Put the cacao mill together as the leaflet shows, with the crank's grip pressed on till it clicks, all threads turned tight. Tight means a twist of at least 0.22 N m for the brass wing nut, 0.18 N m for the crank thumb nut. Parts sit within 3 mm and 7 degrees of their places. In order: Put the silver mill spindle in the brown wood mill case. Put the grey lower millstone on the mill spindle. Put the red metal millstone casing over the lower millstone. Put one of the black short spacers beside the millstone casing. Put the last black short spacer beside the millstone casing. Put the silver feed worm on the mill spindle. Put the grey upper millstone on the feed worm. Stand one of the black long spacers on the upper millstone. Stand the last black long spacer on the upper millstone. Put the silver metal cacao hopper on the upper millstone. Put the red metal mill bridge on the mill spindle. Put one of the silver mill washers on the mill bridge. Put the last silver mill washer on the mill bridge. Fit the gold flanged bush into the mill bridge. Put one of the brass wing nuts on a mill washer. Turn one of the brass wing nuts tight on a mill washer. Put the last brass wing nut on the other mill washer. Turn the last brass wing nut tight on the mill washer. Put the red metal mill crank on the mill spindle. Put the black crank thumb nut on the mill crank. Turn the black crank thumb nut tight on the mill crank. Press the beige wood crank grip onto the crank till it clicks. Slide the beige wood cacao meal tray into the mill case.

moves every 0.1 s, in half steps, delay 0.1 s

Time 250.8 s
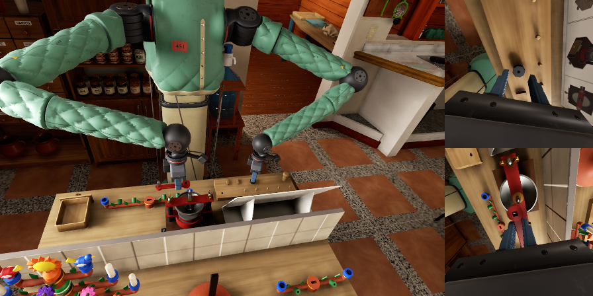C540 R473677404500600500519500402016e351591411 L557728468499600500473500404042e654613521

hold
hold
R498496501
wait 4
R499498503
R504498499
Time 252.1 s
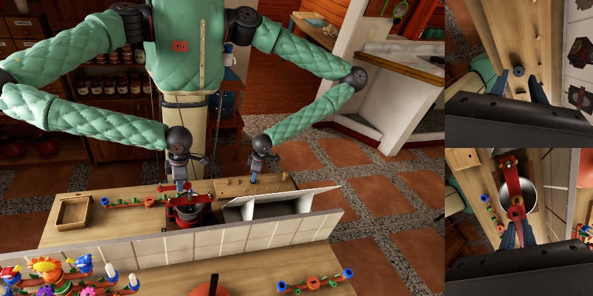C540 R475678403500600500519500402016e353592410 L557728468499600500473500404042e654613521

R504502499
R500504500
R498508501
R499508503
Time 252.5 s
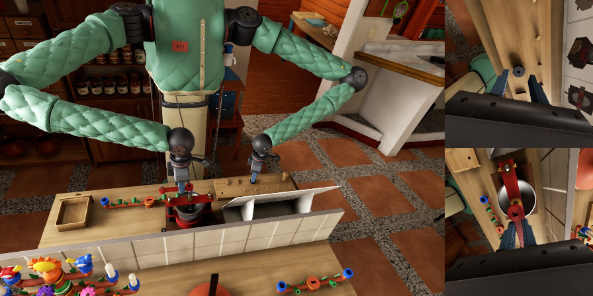C540 R476679402500600500519500402016e354593409 L557728468499600500473500404042e654613521

R499508503
R499508503
R499508503
R497508503
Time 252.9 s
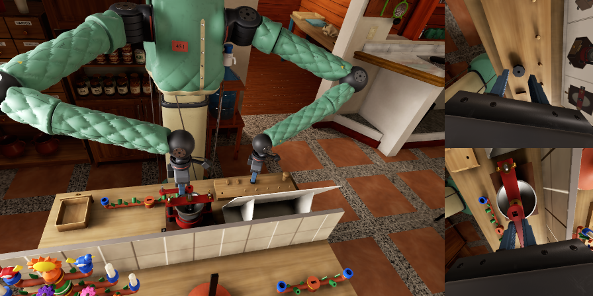C540 R476681402500600500519500402016e354594409 L557728468499600500473500404042e654613521

R496508501
R496508501
R499508503e513504496
R499508503e513504496
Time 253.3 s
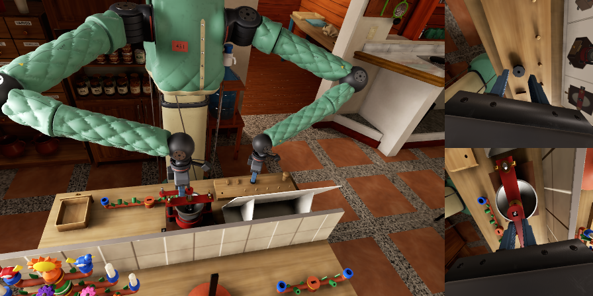C540 R476684402500600500519500402016e355595409 L557728468499600500473500404042e654613521

R498508501e511506496
R496508501
R496504501
hold
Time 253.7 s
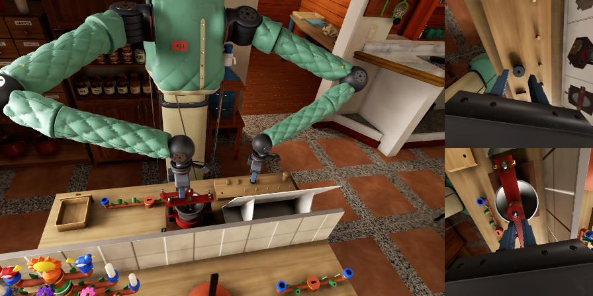C540 R476686402500600500519500402016e355596409 L557728468499600500473500404042e654613520

hold
R497500503500500500511 L496516501
L496532501
L497534503502498499500
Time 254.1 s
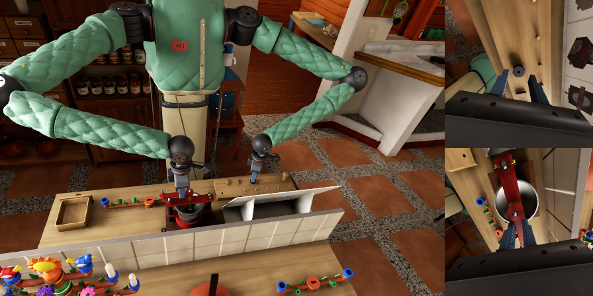C540 R476686402500600500519500402025e355596410 L556731468499600500473500404042e653615519

R498498501 L497522503
hold
L498500501
hold
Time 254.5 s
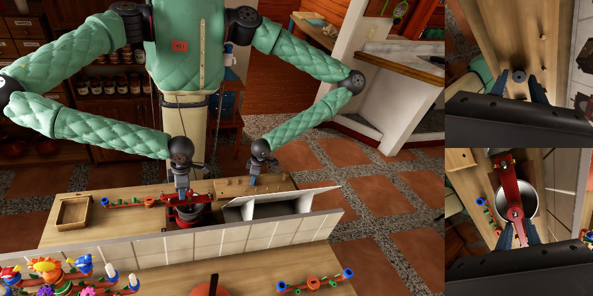C540 R476686402500600500519500402027e355596409 L556735468500600501474501403042e652616519

L498498501497500499475
hold
L499498503500500500500
hold
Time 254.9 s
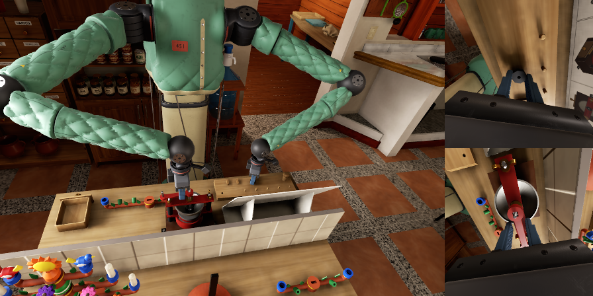C540 R476686402500600500519500402027e355596409 L556735468500600500474500403027e652617519

hold
hold
R499484503 L496484501
R496472501501500497500 L496468499
R491468499502500487500 L489456493500492500500
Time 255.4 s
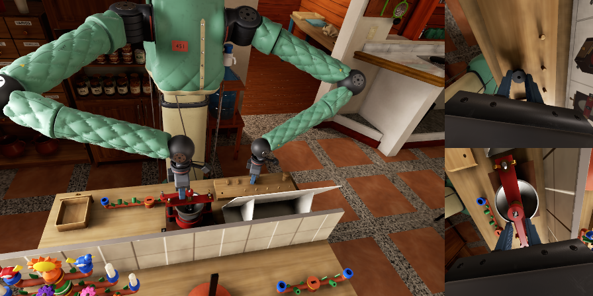C540 R476684402501600500519500402027e354595410 L556732468500600500474500403027e653615519

R485474499505500475500 L479452486500484500500
R479474498507500464500 L462442474500474500500
R476474497507500458500 L452434461500466500500e484498450
R472474496509500451500e403522565 L440432450500456500500
